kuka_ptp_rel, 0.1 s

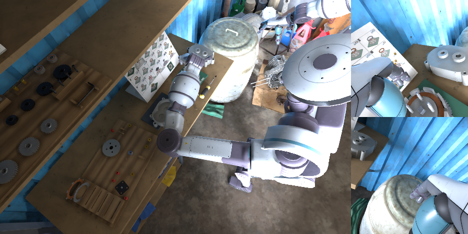R joints 62 140 -78 133 66 -11 48, 300 -654 151, 0 0 -100, 94 -35 0, 119, tips 21 -14 152, 30 130 154, 6 130 155. L joints 100 17 -80 103 47 -70 55, 683 -220 112, -2 -10 -100, -84 55 -4, 119, tips 21 14 151, 34 -130 154, 9 -130 155. Torso joints 447. Base. Camera 327 560 1185, 23 -37 -90, -89 -45 -5

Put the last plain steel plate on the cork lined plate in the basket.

L: PTP_REL {A1 0.00, A2 2.18, A3 0.96, A4 1.64, A5 0.24, A6 -0.42, A7 1.14}
